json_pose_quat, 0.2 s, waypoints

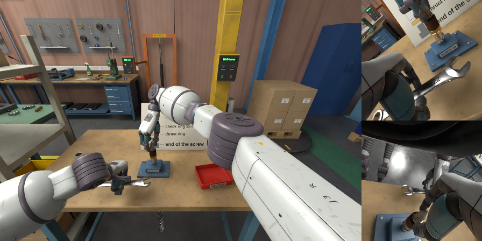R 747 236 160, 0 0 -100, -93 36 0, 14, tips 22 34 153, 23 83 155, 9 54 87. L 592 328 51, 1 6 -100, -98 -20 -2, 6, tips 25 -39 133, 26 -77 135, 9 -55 79. Base. Camera 214 15 594, 88 13 -47, 14 -99 0
{"right": {"position": [0.747, 0.236, 0.160], "rotation": [0.000, -0.565, 0.825, 0.000], "gripper": 0.014, "thumb": [0.022, 0.034, 0.153], "index": [0.023, 0.083, 0.155], "middle": [0.009, 0.054, 0.087]}, "left": {"position": [0.592, 0.328, 0.051], "rotation": [0.025, -0.776, 0.630, 0.013], "gripper": 0.006, "thumb": [0.025, -0.039, 0.133], "index": [0.026, -0.077, 0.135], "middle": [0.009, -0.055, 0.079]}, "base": [0.000, 0.000, 0.000]}

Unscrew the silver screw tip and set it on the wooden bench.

{"right": {"position": [0.747, 0.234, 0.161], "rotation": [0.002, -0.401, 0.916, 0.004], "gripper": 0.016, "thumb": [0.022, 0.033, 0.153], "index": [0.022, 0.083, 0.155], "middle": [0.009, 0.054, 0.090]}, "left": {"position": [0.592, 0.327, 0.052], "rotation": [0.026, -0.776, 0.630, 0.013], "gripper": 0.000, "thumb": [0.026, -0.049, 0.128], "index": [0.028, -0.067, 0.130]}}
